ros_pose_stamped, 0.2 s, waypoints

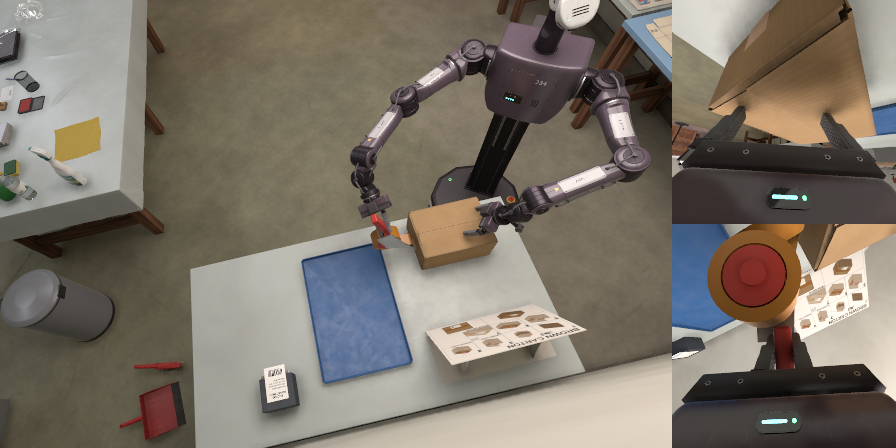R 772 -270 251, 56 68 -47, -58 73 36, 22. L 555 0 153, -3 -58 -81, 100 -7 1, 109. Base. Camera 1322 -53 1492, -36 -28 -89, -45 89 -10
right_pose: {position: {x: 0.7716, y: -0.2702, z: 0.2506}, orientation: {x: -0.193, y: 0.834, z: 0.314, w: 0.411}}
right_gripper: {position: 0.0219}
left_pose: {position: {x: 0.5547, y: 0.0002, z: 0.1527}, orientation: {x: 0.696, y: 0.650, z: -0.220, w: 0.213}}
left_gripper: {position: 0.1094}
base: {forward: 0.0000, left: 0.0000, turn_left: 0.000}

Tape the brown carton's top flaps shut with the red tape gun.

right_pose: {position: {x: 0.7720, y: -0.2692, z: 0.2465}, orientation: {x: -0.193, y: 0.834, z: 0.314, w: 0.411}}
right_gripper: {position: 0.0000}
left_pose: {position: {x: 0.5539, y: 0.0008, z: 0.1458}, orientation: {x: 0.695, y: 0.653, z: -0.219, w: 0.208}}
left_gripper: {position: 0.1100}
base: {forward: 0.0001, left: -0.0001, turn_left: 0.000}
